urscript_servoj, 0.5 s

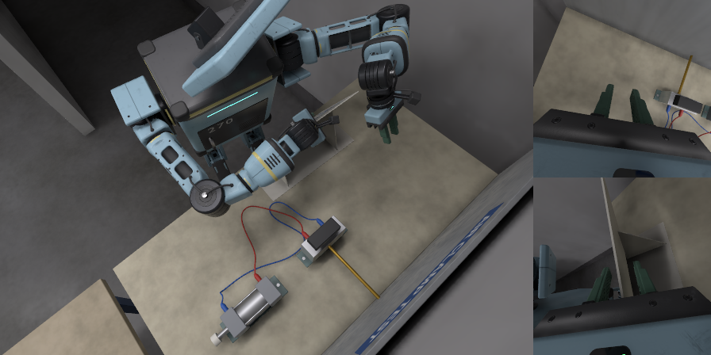R joints 101 -6 -81 94 -70 61 6, 248 232 236, -48 55 -69, 86 13 -49, 40. L joints 130 71 -89 124 81 -96 -109, 449 361 315, 45 16 -88, 34 -94 0, 30. Torso joints 471. Base. Camera 757 -149 1134, -41 14 -90, 48 87 -8
servoj([1.7615, -0.1104, -1.4079, 1.6352, -1.2237, 1.0691, 0.1027]) # right
rq_move(163) # right
servoj([2.2737, 1.2313, -1.5508, 2.1657, 1.4217, -1.6726, -1.8974]) # left
rq_move(185) # left
set_torso([0.471])
set_base([0.000, 0.000, 0.0000])

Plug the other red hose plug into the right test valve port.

servoj([1.8599, 0.0410, -1.3107, 1.7384, -1.1927, 1.1544, 0.0802]) # right
